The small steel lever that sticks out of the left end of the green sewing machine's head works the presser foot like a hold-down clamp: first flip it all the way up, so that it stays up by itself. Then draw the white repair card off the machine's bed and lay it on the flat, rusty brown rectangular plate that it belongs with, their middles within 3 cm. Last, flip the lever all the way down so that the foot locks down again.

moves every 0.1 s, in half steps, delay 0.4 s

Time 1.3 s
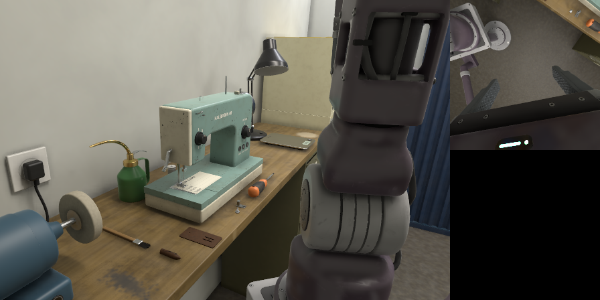C518 R553518372506600504479498598110e530452310

hold
R494506504501500503500
R485512508504498506500
R470526516508498511500
R452540526513500520500
R435550533518502527500
R423552538521504530500
R417550538519510534500
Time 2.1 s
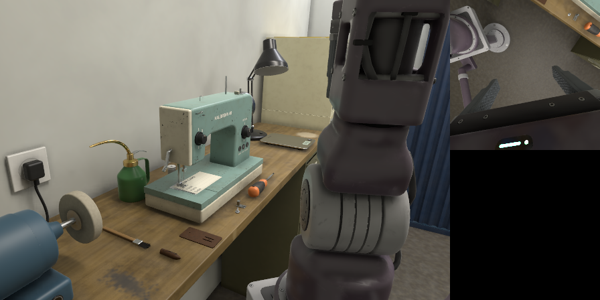C518 R550521374502600506479494598110e530452310

R413548538516518537500
R411544537513526537500
R411540537509532540500
R410538534504538542500
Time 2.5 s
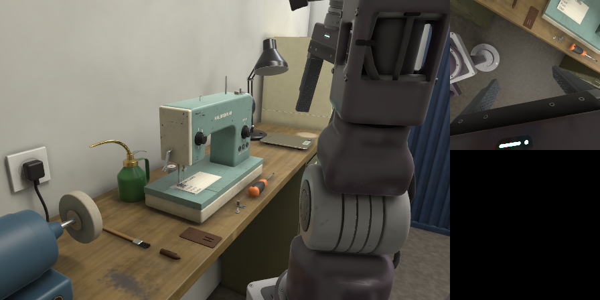C518 R535532381482596519485478596110e531452310

R407536535499544544500
R408534533493552546500
R409534531486558547500
R410532530481562549500
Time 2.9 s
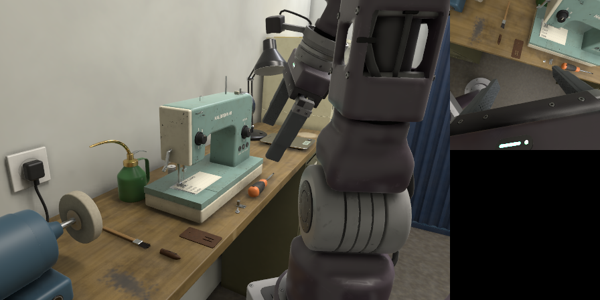C518 R519540387465589530509471595110e531452313

R410528530477562547500
R410524530474562545500
R409520531472560544500
R414514531475554541500
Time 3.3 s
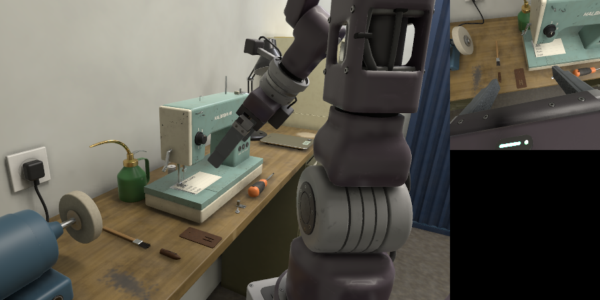C518 R498548395451576542556491582110e530452326

R416510535478550540500
R421506539480548537500
R425504544481548535500
R440502537486540529500
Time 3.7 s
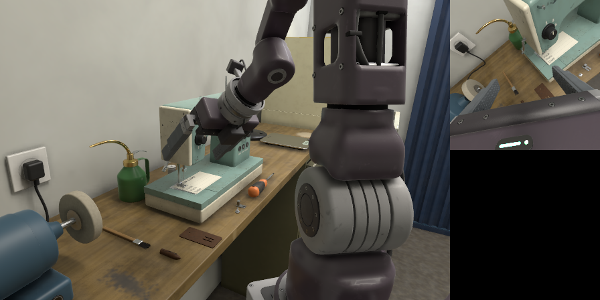C518 R479553401449570550583525550110e527454338

R459502529492528521500
R478500518497516512500
R489498508
hold
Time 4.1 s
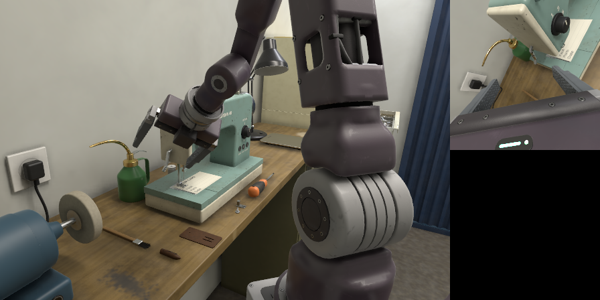C518 R465554409451566557585550516110e519458347

hold
R499500502
R495508506e487504505
R489516514e473512514
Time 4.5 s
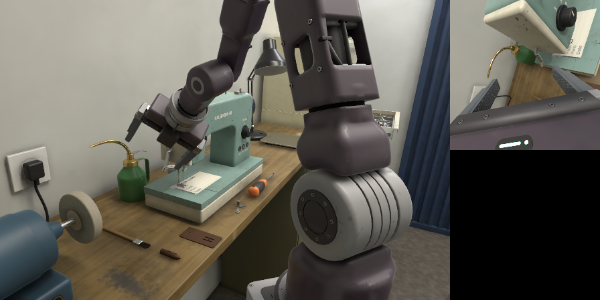C518 R462554411452564560584554509110e516459348

R479526525e461520525
R472536535e452528534
R468540538e452534539
R469538536e454534535
R472526526e463526522
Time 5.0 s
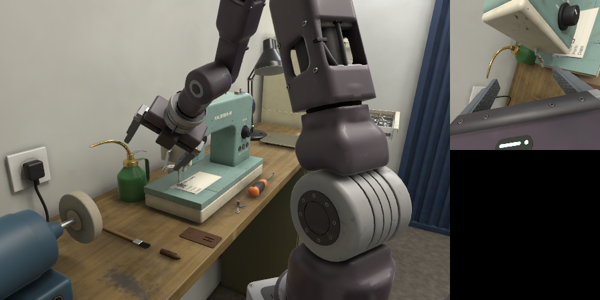C518 R460557413452564560584554509110e511461351

R473512514e472516507
R479492498e483500485
R481476489e492488471
R483464485e502482468
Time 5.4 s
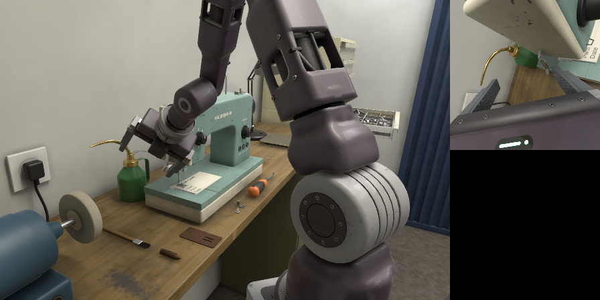C518 R454565421452564560584554509110e502468358

R487464485e510482474
R488468488e515484478
R492474489e512488484
R495484493e509492491
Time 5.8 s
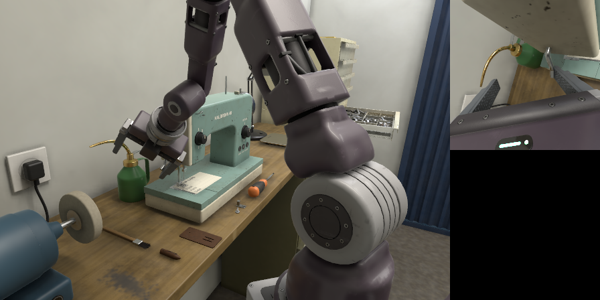C518 R450563420453565560584554508110e500466353

Re504496497
hold
hold
R506496492500498500486
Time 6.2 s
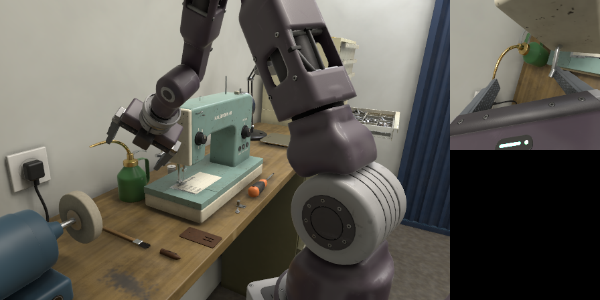C518 R448558418453565560584554508110e502464350

R521498484502498501461
R546502478503498504500
R564504478503500508460
R577504480498502513471
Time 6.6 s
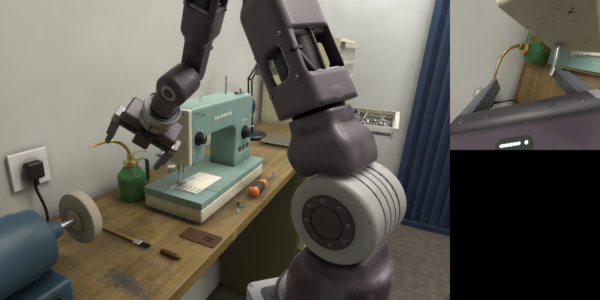C518 R449557417451564559583555509110e503464350

R579508483493502519468
R577510488489506523500
R575514492482512527481
R571520501476516526500
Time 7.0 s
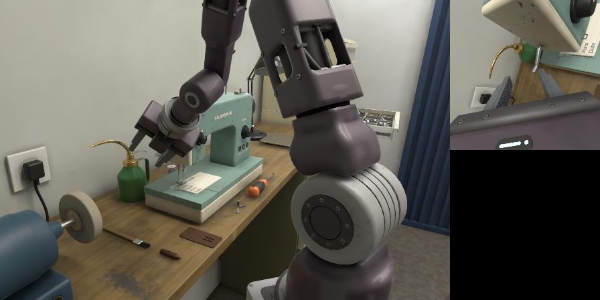C518 R458558413448561560581558510047e506462349

R569524514474518525495
R565530527473518523500
R562536537472516522500
R556544554471510519500
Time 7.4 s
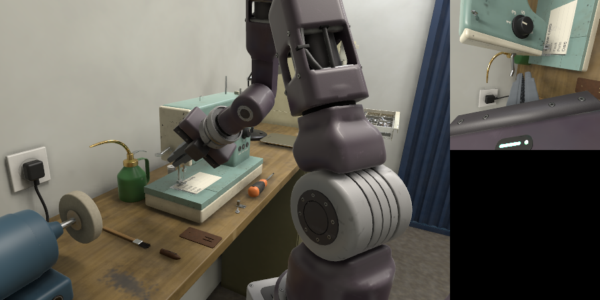C518 R476560411441557557568573497003e516463357

R549550573471504515500
R531552586476496508500
R516548595483490503500
R504538597490488497500
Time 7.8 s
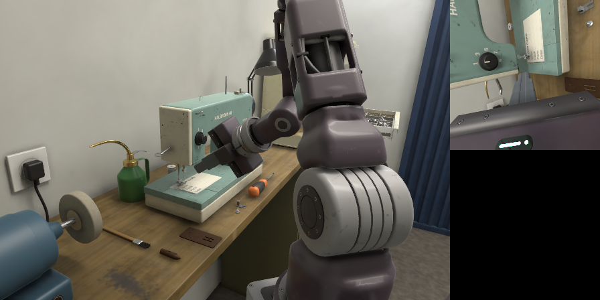C518 R489568419437558552554580475000e524470369

R498528590496490494500
R495516569501494494500
R494508544
R496502522504500497500
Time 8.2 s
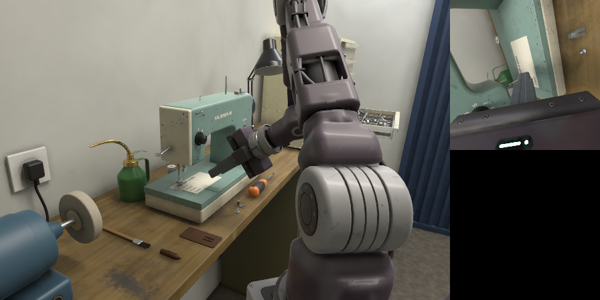C518 R494577435432562540552579467000e527480380

hold
hold
R497498501
hold
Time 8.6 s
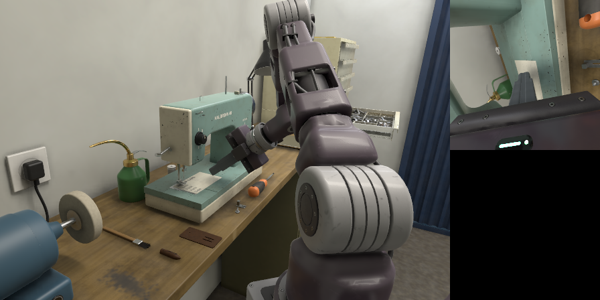C518 R493580448433564536556577469000e525489387

R492504503
R484508506
R476514508
R473520509
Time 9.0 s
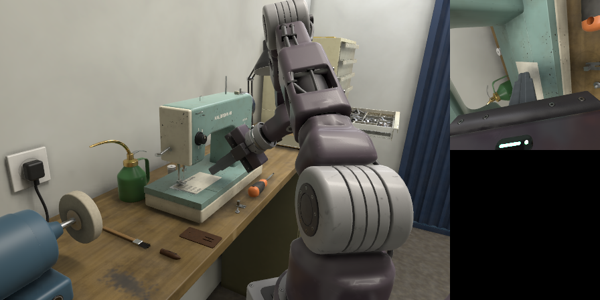C518 R493580448433564537556577469000e525489387

R481522506
R490518502
R504510495
R516510490
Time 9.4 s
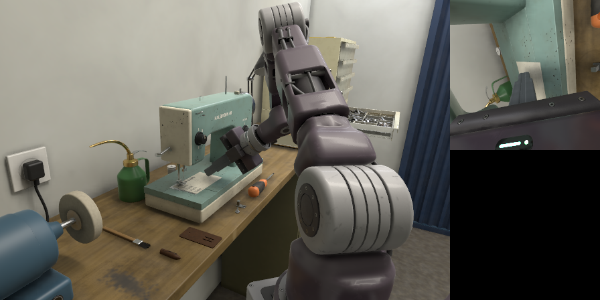C518 R489582449433564537556577469000e523491388

R534510481
R549510473
R557510470
R555510469
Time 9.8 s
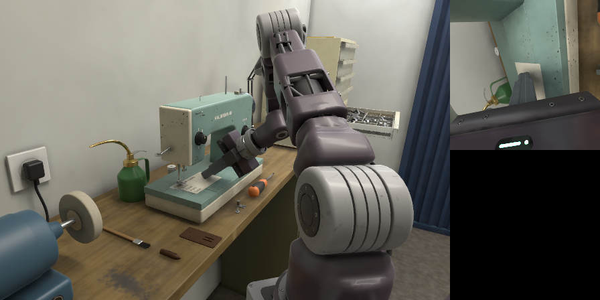C518 R488584449432563538556577470000e523493389

R545510475
R534510481
R521500488
R512488493497500496500
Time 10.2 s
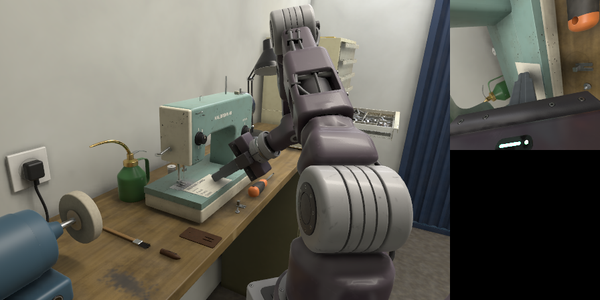C518 R497584444432563538555578470000e529491389

R512478493502500505500
R516474490508500515512e531500500
R522478486515500525500e552516508
R528482485516500530530
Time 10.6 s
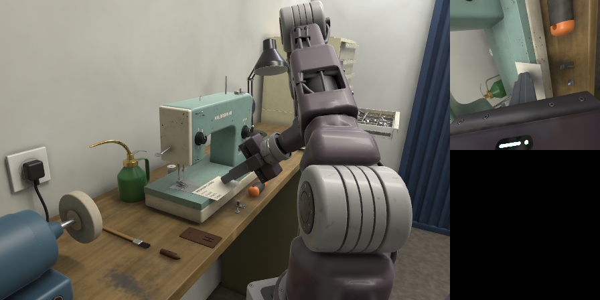C518 R502583442432563538556577469000e532489388

R529486485517500533500
R527492486517500533540
R519510489516498530526
R514526494515500525510
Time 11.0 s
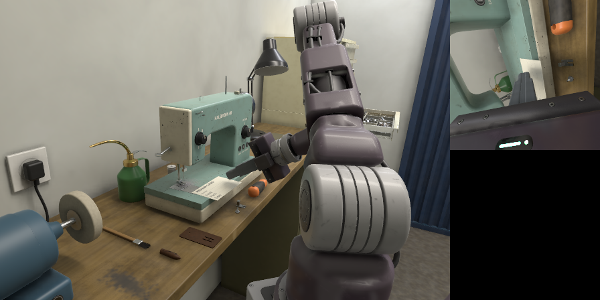C518 R506579439424549542543587476000e541491388

R509530495509500518500
R504522497505500512500
R501512498
R500504500502500501500
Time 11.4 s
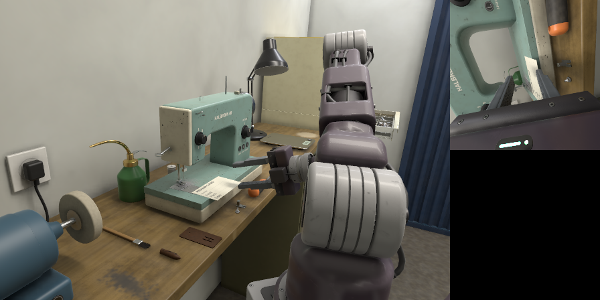C518 R510580437416527547523596487050e555504392

hold
hold
R494500504
R486500506
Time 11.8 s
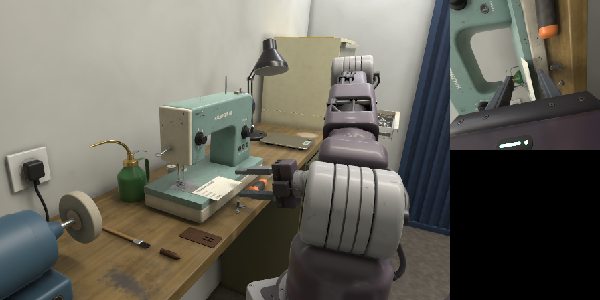C518 R511583436414521547518598490050e558510393

R476498513
R470498516
R472498515
R481500511
R490500506
